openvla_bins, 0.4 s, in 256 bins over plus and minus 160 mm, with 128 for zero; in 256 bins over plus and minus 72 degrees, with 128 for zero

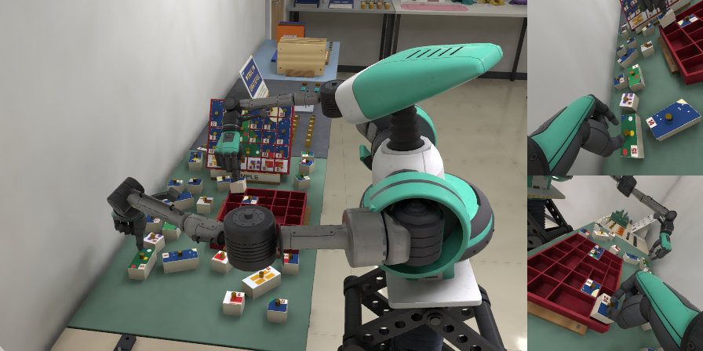R -84 0 1585, 12 94 32, -21 34 -92, 1, tips 15 35 124, 16 58 126, 7 44 68, -10 41 61, -22 40 55. L -312 167 1282, 0 89 46, 29 44 -85, 9, tips 15 -30 124, 15 -64 125, 6 -44 74, -10 -40 66, -21 -39 59. Base. Camera 826, 0 -89 -46

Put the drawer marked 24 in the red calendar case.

125 131 133 127 128 128 0 128 128 128 128 128 128 128 128 128 128 128 128 128 128 128 128 133 132 128 128 128 26 128 128 128 128 128 128 128 128 128 128 128 128 128 128 128 128 128 128
